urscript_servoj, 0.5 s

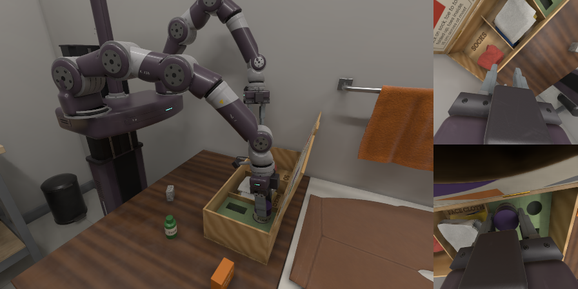R joints -18 75 13 47 -4 37 19, 598 -23 95, 14 1 -99, 3 -100 0, 52. L joints 13 29 12 107 24 29 -89, 461 239 273, 12 -17 -98, -82 -57 -1, 37. Torso joints 848. Base. Camera 723 -531 532, -46 79 -41, 87 50 -1
servoj([-0.3142, 1.3020, 0.2344, 0.8148, -0.0617, 0.6535, 0.3264]) # right
rq_move(115) # right
servoj([0.2312, 0.5101, 0.2118, 1.8693, 0.4171, 0.4998, -1.5562]) # left
rq_move(155) # left
set_torso([0.848])
set_base([0.000, 0.000, 0.0000])

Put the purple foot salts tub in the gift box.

servoj([-0.3156, 1.3056, 0.2354, 0.8130, -0.0648, 0.6494, 0.3302]) # right
rq_move(75) # right
servoj([0.2313, 0.5093, 0.2123, 1.8703, 0.4178, 0.4991, -1.5570]) # left
